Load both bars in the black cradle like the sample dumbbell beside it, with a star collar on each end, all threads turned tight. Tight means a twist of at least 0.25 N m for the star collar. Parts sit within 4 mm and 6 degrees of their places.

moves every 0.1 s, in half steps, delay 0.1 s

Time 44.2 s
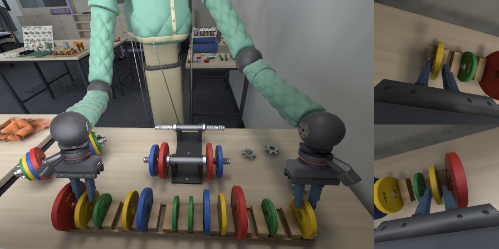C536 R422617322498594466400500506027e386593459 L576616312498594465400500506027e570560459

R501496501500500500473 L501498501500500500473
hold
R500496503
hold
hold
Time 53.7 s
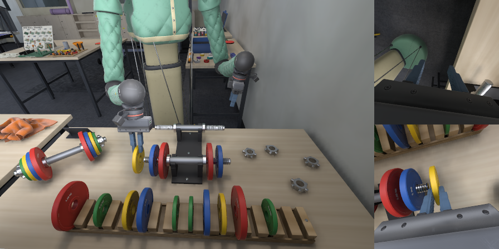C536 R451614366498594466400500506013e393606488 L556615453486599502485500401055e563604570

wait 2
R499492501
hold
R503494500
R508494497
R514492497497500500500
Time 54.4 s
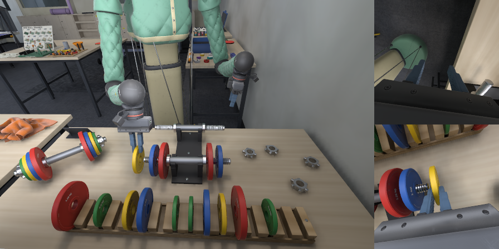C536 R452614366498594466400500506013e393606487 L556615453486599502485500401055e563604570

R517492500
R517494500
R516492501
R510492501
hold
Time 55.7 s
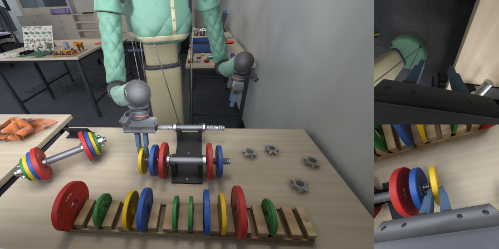C536 R456614365498594466400500506013e396605486 L556615453486599502485500401055e563604570

R507492498
R516492498
R524492498
R530494498
R524492498
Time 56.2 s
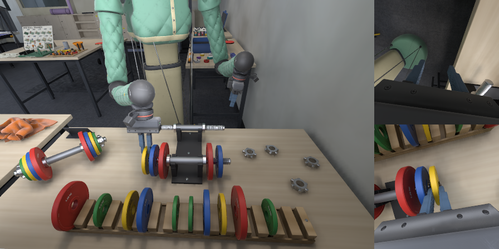C536 R462614365497594466400500506013e400605485 L556615453486599502485500401055e563604570

R517498497499500499510
R510496498499500499505
hold
hold
hold
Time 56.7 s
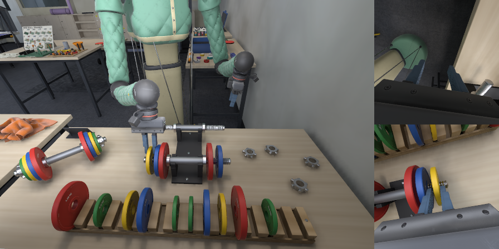C536 R464614364498594466400500506018e402605484 L556615453486599502485500401055e563604570

hold
hold
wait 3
R497500503
hold
hold
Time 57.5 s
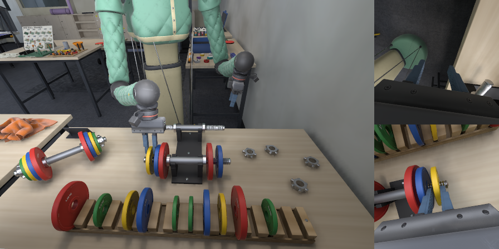C536 R464614365498594466400500506018e402605484 L556615453486599502485500401055e563604570

hold
R497484506 L496508504500500494481e530490501
R497470511 L496526510501502490500e564476511
R498456520500498500500 L498550523502508480500e594460520
R499450530500496500507 L498574534503512470500e577462526
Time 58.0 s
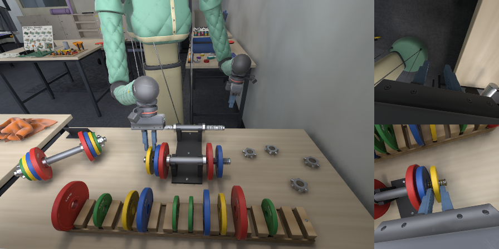C536 R464609367498594466400500506018e402605484 L555621455495600503482502402036e575599574

R493462548500494500500 L500594550502516463500e550470537
R485484565499492499500 L500604561500522459500e534476543
R481498575499492499500 L503606572500526459500e534472546
R479504580499492501500 L508604579500528459500e532468547
R481510578499490501500 L515600583499530463500e534466549
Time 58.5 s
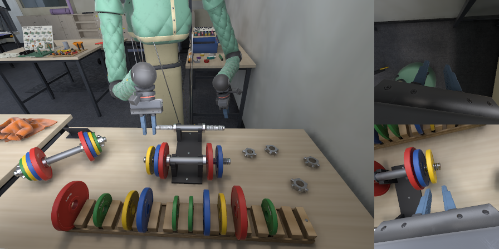C536 R460605386501593464400500498025e394607496 L557652474536593501463515408036e587590587

R482512577500490500500 L519596584499532469500e532466547
R484510578500490500500 L524592589499532475500e534464549
R482508577500490500500 L522586590498532479500e531462546
R481510578500490500500 L517586596498534484500e532458547
R481508578499490499500 L511582596497534492500e529458545
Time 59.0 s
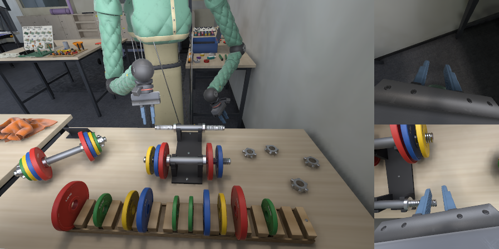C536 R456608408504593464401500488025e382608515 L563678499552584485440524423036e596579601

R481510578499490499500 L504580598497532500500e529458542
R481510578500490500500 L494578602497532506500e529458539
R481510578500490500500 L484576607499532513500e526460536
R482510577500492500500 L477570605501528520500e523464531
R482510577500492500500 L472568611505524524500e522466526
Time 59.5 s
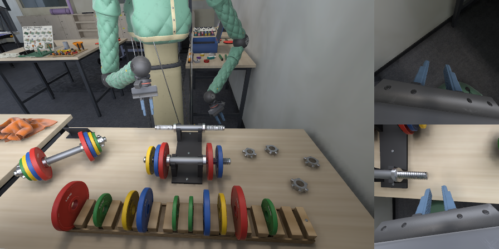C536 R451611429507593464402500479025e368605534 L560700528536589471419515444036e603568612

R481510578500490500500 L463566614508524527500e516470521
R482510577500490500500 L459560616509520528500e515474517
R481510575500490500500 L455556620513518529500e513480512
R483508570499492499500 L454550621516516529500e510484510
R485506563499492499500 L454546624516514529500e507488504
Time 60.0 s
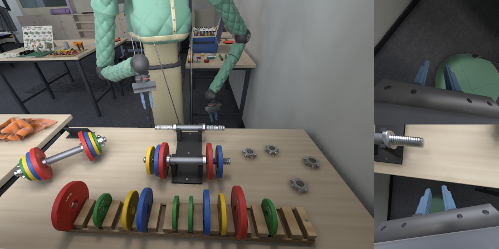C536 R447614450511593464404500471025e354597552 L548716560506597478408497460036e606562616

R488504547500494500500 L449542626519510529500e504496498
R491504527 L448538627522508526500e501504493
R496502510 L449536626523508522500e498512487
L451534627526508519500e495518482
L452530629529508513500e494522478
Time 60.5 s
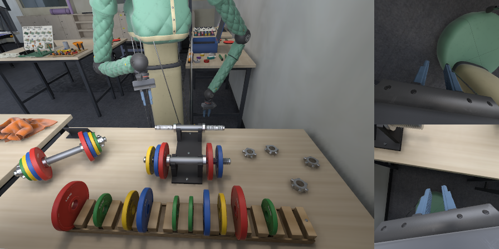C536 R446615455511593464405499469025e350593558 L535727596484599498408485465036e605564615

L458526628530508509500e489526473
L462524635530510506500e484530474
L464520637531512502500
L465514635531514499500
L465510632531516496500
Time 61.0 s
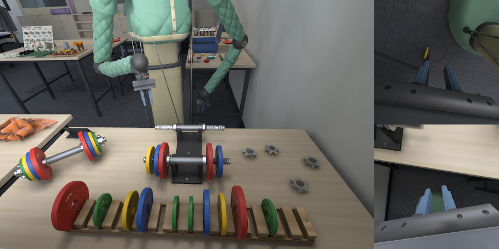C536 R445615455511593464405499469025e350593558 L525733633482595527405490472036e599572611

L466504625530516495500e460536490
L468500613525516494500e457534493
L474496591522516494500
L478494570518512495500
L486496547511508497500
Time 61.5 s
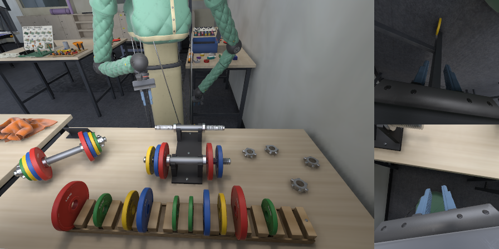C536 R445615455511593464405500469025e350593558 L518733659491588547401499483036e588579610

L491496530508506497500
L495496511
hold
hold
hold
hold
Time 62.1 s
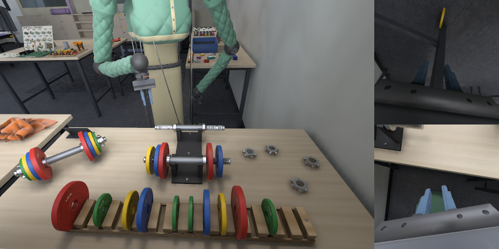C536 R446615455511593464405499469025e350593558 L517733662493587549401500485036e586581611

hold
R498500496 L500498497
hold
L500498497
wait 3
R499504499 L499500499
R499512499e494512494 L499508499e503514497
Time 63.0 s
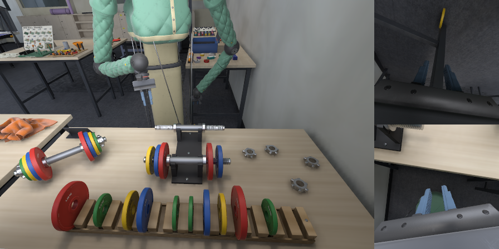C536 R446615455511593464405499469025e350593557 L517733661493587549401500485036e586581610

R497520497e494524494 L499518499e503524497
R497528497e499532499 L499526499e504530498
R499534499e500536500 L500532500e501534501
R499542499e499540501 L500540500e499542499
R499548499e500540503 L500546500e494546497
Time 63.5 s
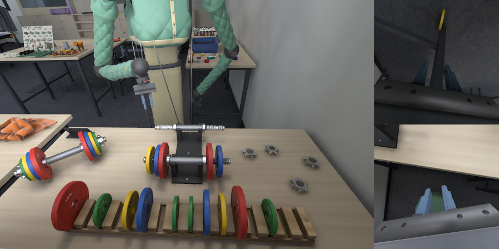C536 R445623455511593464405499469025e349602557 L517741661493587549401500485036e586590610

R499550499e499540504 L499548499e493546499
R499544499e499540501 L499542499e497542500
R499538499e500540500 L500536500e501538501
R499540499e500540500 L501538501e501540501
R499542499e500540500 L500538500e500542500
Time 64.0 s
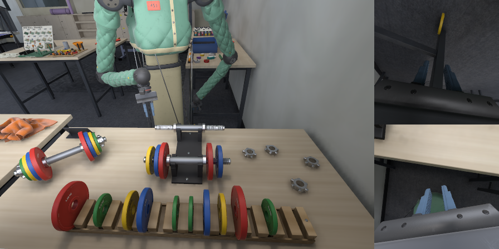C536 R445636454511593464405500469025e349613557 L517755661493587549401500485036e585602610

R499536499e500538500 L500534500e503538500
R499538499e500540500 L500538500e500540500
R499538499e500540500 L500538500e501540501
R499542499e499540501 L499540499e500542500
R499540499e499540501 L499536499e500540500
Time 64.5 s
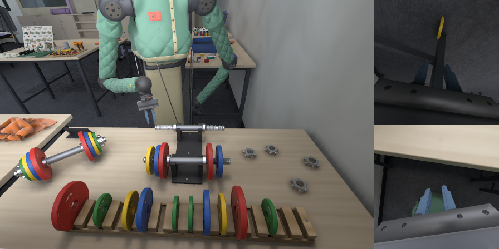C536 R445647454511593464405500469025e349624557 L517765661493587549401500485036e585613610

R499540499e500540500 L499536499e503540500
R499536499e500540500 L500534500e504536501
R499540499e500540500 L500538500e500540500
R499540499e500540500 L500538500e500540500
R499540499e499540501 L500538500e500540500
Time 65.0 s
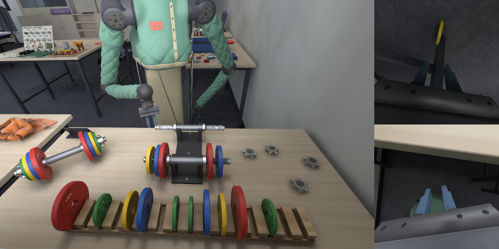C536 R445657454511593464405499469025e349635557 L517775661493587549401500485036e585624610

R499538499e500540500 L500536500e501540501
R499538499e500540500 L499536499e500540500
R500540500e500540500 L500538500e500540500
R500540500e500540500 L500540500e500542500
R499536499e500540500 L500536500e503538500
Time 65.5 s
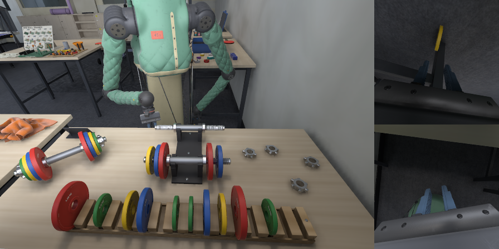C536 R446669455511593464405499469025e349646557 L517787661493587549401500485036e585635610

R499540499e500540500 L499538499e501540499
R499540499e500540500 L499536499e501540501
R499540499e500540500 L500538500e501540501
R499540499e500540500 L500538500e500540500
R499538499e500540500 L500536500e501540499
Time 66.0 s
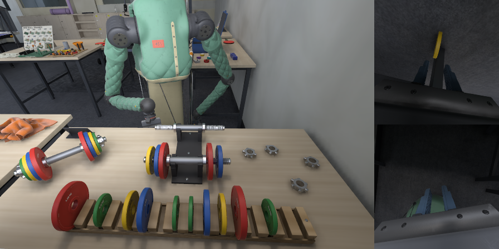C536 R445679455511593464405499469025e349657557 L517798661493587549401500485036e585646610

R499534499e500540500 L500532500e506536500
R499528499e500542497 L501526499e510532504
R499518499e500530497 L500518500e509524503
R500508500e500514500 Le503512500
Re500502500 L499502499
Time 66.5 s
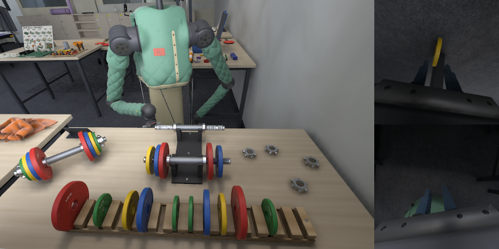C536 R445687455511593464405499469025e349666557 L517805661493587549401500485036e587653610

R499502499
hold
hold
L497508506500500500494
L497522511
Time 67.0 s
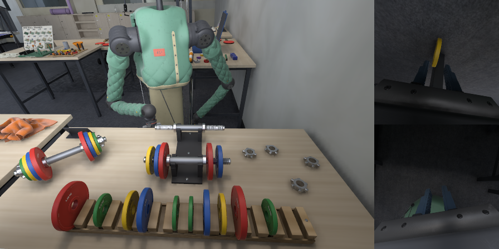C536 R445687455511593464405499469025e349666556 L517806662493587549401500485036e586654610

L496534518
L499542524
L495544526
L498540523
L496532518
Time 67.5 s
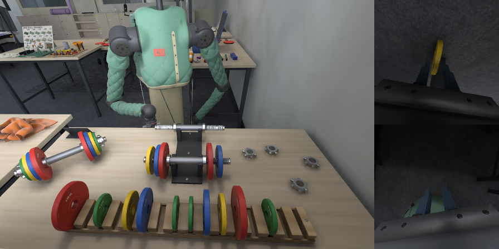C536 R445687455511593464405500469025e349666556 L516819668493587549401500485030e573660610

L499518513
hold
L500500500
L500500500500500500470
hold
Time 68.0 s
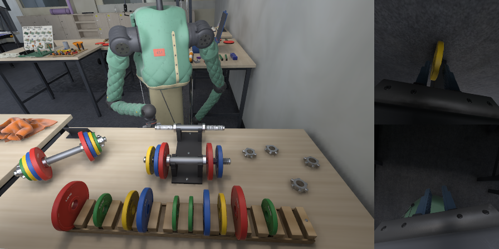C536 R445687455511593464405500469025e349666556 L516821670493587549401500485030e569662610

hold
hold
hold
hold
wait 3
L500490494
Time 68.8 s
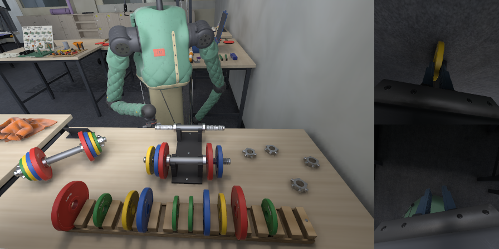C536 R445687455511593464405500469025e349666556 L516820669493587549401500485013e569662610

L501480490
L504464484
L504456476e552480492
L503450470
L503454467
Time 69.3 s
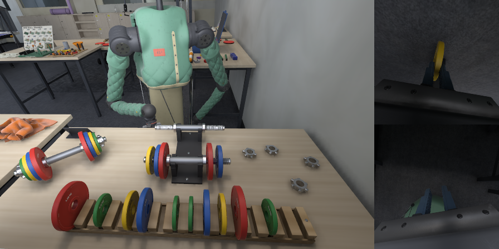C536 R445687455511593464405499469025e349666556 L517811663493587549401500485013e580657610

L505460469
L503466470
L502472480
L504482487
L500488494
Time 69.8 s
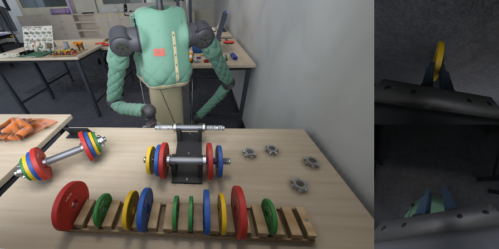C536 R445687455511593464405499469025e349666557 L518805657493587549401500485013e588653609

hold
hold
hold
L499494499504500501500
hold
R499498499 L501492499
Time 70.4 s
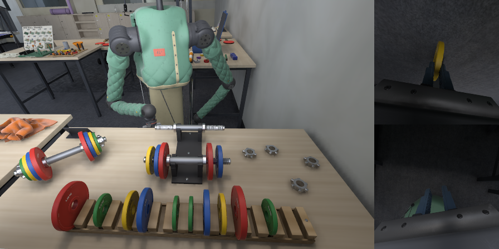C536 R445687455511593464405499469025e349666557 L518805657492587550401500485013e588653608

R499492499e501494501 L500486500e504492498
R499484499e501484501 L500478500e503482497
R500474500e501474501 L500470500e503474497
R500468500e500466500 L501462499e503466497
R500460497e500460500 L500454497e503460497
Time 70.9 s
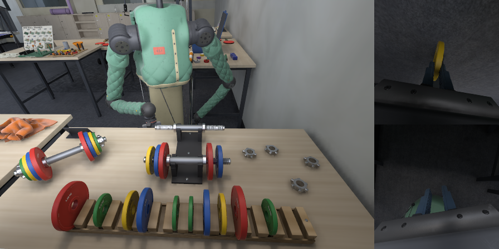C536 R445682455511593464405499469025e349661557 L518800657492587549401500485013e588648608

R500454497e501458499 L499448499e506454500
R499448499e501460499 L499442499e510452501
R499450499e501460499 L500444500e510454501
R499458499e500460500 L501452501e504458498
R499462499e499458501 L500456500e503460497
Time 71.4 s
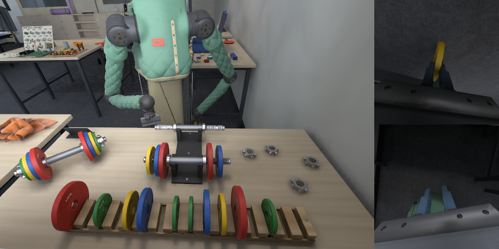C536 R445670454511593464405500469025e350649556 L518788657492587549401500485013e589635609

R499460499e499458501 L500454500e503458497
R499460499e500460500 L500452500e504458498
R499456499e500460500 L500450500e506456500
R499458499e501460501 L500454500e503458497
R499462499e501458501 L499456499e501460496
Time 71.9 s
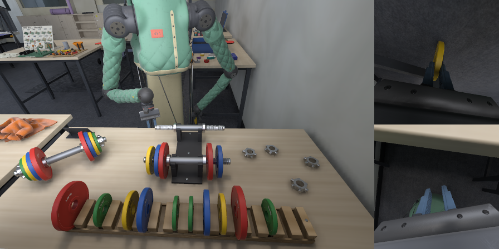C536 R445657455511593464405500469025e350638556 L518775657492587549401500485013e589624609

R499462499e500460500 L499454499e503460497
R499458499e500460500 L500452497e504458498
R499460499e500460500 L500454500e503458497
R499458499e500460500 L500452500e504458498
R499458499e500460500 L500452500e504458498
